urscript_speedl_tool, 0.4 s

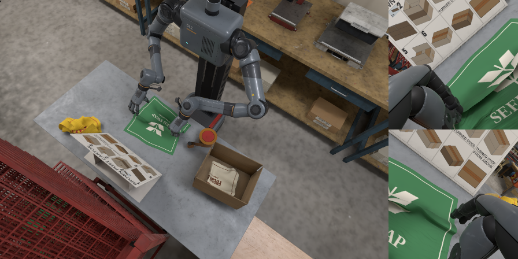R -244 1242 712, 0 100 -1, -63 -1 -78, 93, tips 16 -9 123, 28 99 126, 6 101 125, -18 102 121. L -35 1240 554, -1 100 -2, 63 2 77, 0, tips 15 -38 123, 23 -44 123, 6 -49 125, -13 -48 121. Base. Camera 1299, 6 91 42, 100 -7 0

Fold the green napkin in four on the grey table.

speedl(in_tool([0.009, 0.011, 0.005, 0.03, -0.01, -0.04]), a=5) # right
rq_move(9) # right
set_thumb([0.001, 0.003, 0.001]) # right
set_index([0.000, 0.000, 0.000]) # right
set_middle([0.000, 0.000, 0.000]) # right
set_ring([0.000, 0.000, 0.000]) # right
speedl(in_tool([0.000, 0.000, 0.000, 0.00, 0.00, 0.00]), a=5) # left
rq_move(255) # left
set_thumb([0.000, 0.000, 0.000]) # left
set_index([0.000, 0.000, 0.000]) # left
set_middle([0.000, 0.000, 0.000]) # left
set_ring([0.000, 0.000, 0.000]) # left
set_base([0.000, 0.000, 0.000])
